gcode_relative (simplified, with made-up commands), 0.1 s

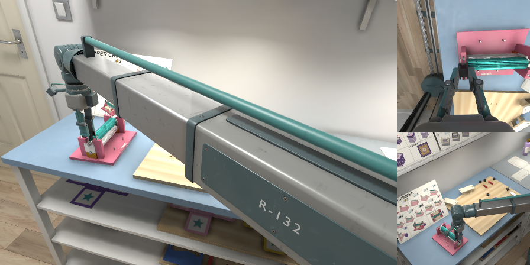R 759 -457 123, 0 1 -100, 7 -100 -1, 20. Base. Camera 279 109 529, 17 -84 -52, -97 -23 5

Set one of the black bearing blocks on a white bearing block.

G91 G1 X-0.1 Y0.3 Z-0.2 A0.0 B0.0 C0.0 S0.3
